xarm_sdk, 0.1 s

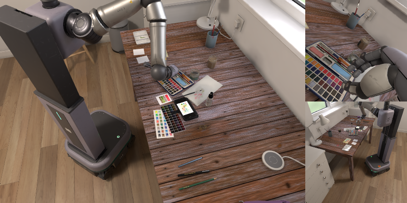R 242 -456 892, 25 25 -94, 93 -33 16, 16, tips 13 25 104, 20 54 105, 5 54 105, -9 34 55. Camera -445 -796 1635, 53 34 -78, 52 -85 -2
arm.set_servo_cartesian([242.4, -455.9, 892.3, 170.1, -18.2, 73.5])
arm.set_gripper_position(168)
arm.move_thumb(12.6, 25.2, 104.5)
arm.move_index(20.2, 53.9, 105.3)
arm.move_middle(5.2, 53.6, 105.3)
arm.move_ring(-8.7, 34.0, 55.1)

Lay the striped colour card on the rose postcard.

arm.set_servo_cartesian([217.5, -464.6, 835.8, 176.0, -8.5, 75.8])
arm.move_thumb(12.7, 24.9, 104.5)
arm.move_index(19.8, 53.4, 104.6)
arm.move_middle(5.1, 53.4, 105.5)
arm.move_ring(-8.7, 33.2, 55.2)
